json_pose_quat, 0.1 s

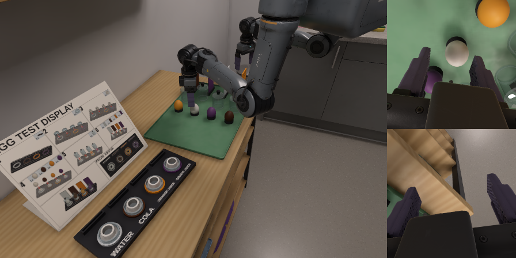R 523 -148 92, 0 0 -100, 0 -100 0, 94. L 418 284 90, 0 0 -100, 83 -56 0, 57. Base. Camera -367 797 680, 65 -43 -63, -58 -81 -4
{"right": {"position": [0.523, -0.148, 0.092], "rotation": [0.000, 1.000, 0.000, 0.000], "gripper": 0.094}, "left": {"position": [0.418, 0.284, 0.090], "rotation": [0.001, -0.884, -0.467, -0.001], "gripper": 0.057}, "base": [0.000, 0.000, 0.000]}

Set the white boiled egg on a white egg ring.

{"left": {"position": [0.424, 0.271, 0.091], "rotation": [0.001, -0.886, -0.464, -0.002]}}
